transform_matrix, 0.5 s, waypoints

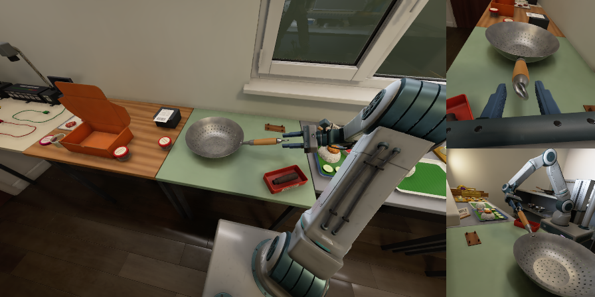R 515 -9 153, 11 91 -40, 97 -1 23, 44. Base. Camera 0 166 635, 64 14 -75, 21 -98 0
matrix: -0.204 0.973 0.106 0.515 0.417 -0.012 0.909 -0.009 0.886 0.230 -0.403 0.153; gripper: 0.044
base: 0.000 0.000 0.000

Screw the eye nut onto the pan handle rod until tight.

matrix: -0.339 0.934 0.108 0.516 0.414 0.045 0.909 -0.010 0.845 0.353 -0.402 0.152; gripper: 0.004
